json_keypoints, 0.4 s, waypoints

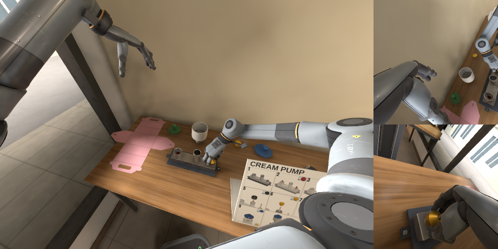R 445 -237 894, 0 0 -100, -25 97 0, 32, tips 16 23 123, 26 71 124, 6 72 124, -14 43 56. L 633 47 1334, 0 -1 -100, -48 88 -1, 96, tips 17 13 122, 29 -106 123, 6 -107 125, -18 -107 121. Base. Camera 130 -19 1503, 71 -17 -69, -23 -97 0
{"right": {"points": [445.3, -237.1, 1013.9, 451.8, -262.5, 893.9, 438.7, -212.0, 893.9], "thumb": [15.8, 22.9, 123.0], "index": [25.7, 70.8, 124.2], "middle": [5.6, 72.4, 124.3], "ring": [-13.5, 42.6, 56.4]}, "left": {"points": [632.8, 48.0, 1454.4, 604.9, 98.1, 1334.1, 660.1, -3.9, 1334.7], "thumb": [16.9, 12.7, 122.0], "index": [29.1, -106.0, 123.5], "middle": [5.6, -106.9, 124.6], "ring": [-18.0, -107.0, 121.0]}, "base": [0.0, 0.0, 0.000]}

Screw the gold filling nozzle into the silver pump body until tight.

{"right": {"points": [444.5, -237.7, 1013.5, 453.0, -268.0, 893.6, 436.6, -208.4, 893.4], "thumb": [15.6, 17.5, 123.1], "index": [25.9, 75.1, 124.2], "middle": [5.6, 76.9, 124.3], "ring": [-13.4, 42.7, 56.3]}, "left": {"points": [633.0, 47.6, 1454.3, 605.1, 97.8, 1334.0, 660.3, -4.2, 1334.6]}}
